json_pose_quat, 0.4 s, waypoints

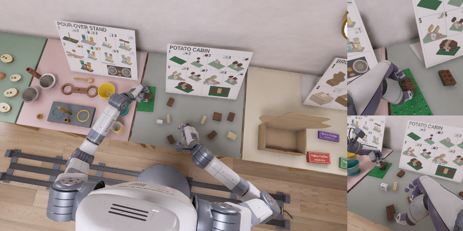R 367 -69 922, 0 50 -87, 100 -1 -1, 40, tips 15 9 124, 15 84 125, 6 44 74, -10 40 66, -22 39 59. L 576 141 844, 2 -47 -88, -100 -3 -1, 15, tips 17 -26 124, 15 -67 125, 6 -45 63, -10 -43 56, -22 -42 51. Base. Camera 198 -68 1904, 26 4 -96, 15 -99 0
{"right": {"position": [0.367, -0.069, 0.922], "rotation": [0.183, -0.686, -0.681, -0.180], "gripper": 0.040, "thumb": [0.015, 0.009, 0.124], "index": [0.015, 0.084, 0.125], "middle": [0.006, 0.044, 0.074], "ring": [-0.010, 0.040, 0.066], "little": [-0.022, 0.039, 0.059]}, "left": {"position": [0.576, 0.141, 0.844], "rotation": [0.164, 0.698, -0.675, 0.175], "gripper": 0.015, "thumb": [0.017, -0.026, 0.124], "index": [0.015, -0.067, 0.125], "middle": [0.006, -0.045, 0.063], "ring": [-0.010, -0.043, 0.056], "little": [-0.022, -0.042, 0.051]}, "base": [0.000, 0.000, 0.000]}

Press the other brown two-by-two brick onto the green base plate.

{"right": {"position": [0.368, -0.069, 0.922], "index": [0.016, 0.085, 0.125], "little": [-0.021, 0.040, 0.059]}, "left": {"position": [0.575, 0.141, 0.831], "rotation": [0.165, 0.698, -0.675, 0.173], "gripper": 0.000, "thumb": [0.019, -0.055, 0.114], "index": [0.019, -0.040, 0.115], "ring": [-0.011, -0.043, 0.055], "little": [-0.021, -0.041, 0.051]}}
